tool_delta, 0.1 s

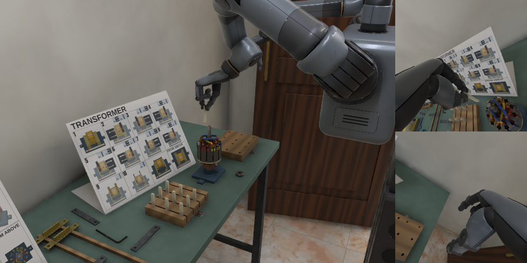R 210 387 1471, 0 100 0, -81 0 59, 50, tips 16 1 124, 28 91 126, 6 44 75, -13 40 66. L 22 429 1122, -15 99 -6, 98 14 -11, 0, tips 16 -37 123, 24 -52 125, 6 -45 64, -13 -42 57. Base. Camera 704, 0 42 91, 100 0 0

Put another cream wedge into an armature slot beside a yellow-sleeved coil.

R500500500500500500499t500500500i500500500m500500500r500500500 L526499504503506535500t501493498i499509496m500500500r500501501 B500500500
